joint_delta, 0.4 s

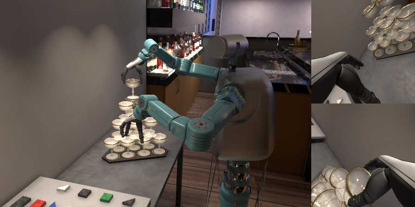R joints 105 3 -58 63 56 -92 37, 621 2 439, 0 0 -100, 97 26 0, 80, tips 15 0 124, 21 95 126, 4 95 125. L joints 59 74 -44 115 74 -66 15, 496 330 252, 0 1 -100, -92 39 1, 96, tips 15 9 124, 21 -102 126, 4 -103 125. Torso joints 269. Base. Camera 81 1377 783, 27 -91 -31, -96 -28 1

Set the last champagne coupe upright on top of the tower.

R490505498512497504504485t501514501i499489501m500495500 Lt500500500i500499500m500500500 B500500500
